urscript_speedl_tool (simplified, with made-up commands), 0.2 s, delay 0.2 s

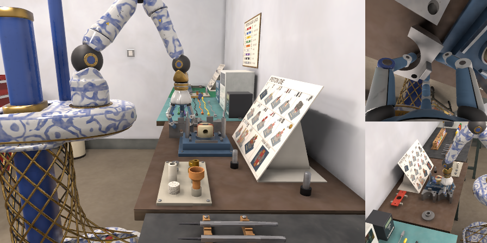R -8 276 1077, -1 100 0, -7 0 -100, 46, tips 0 -31 147, 26 15 147, -27 16 147. Base. Camera 337, 0 24 97, 100 1 0

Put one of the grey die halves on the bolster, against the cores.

speedl(in_tool([0.000, 0.000, 0.012, -0.01, 0.02, -0.02]), a=5)
rq_move(173)
set_thumb([0.000, 0.000, 0.000])
set_index([0.000, 0.000, 0.000])
set_middle([0.000, 0.000, 0.000])
set_base([0.000, 0.000, 0.00])
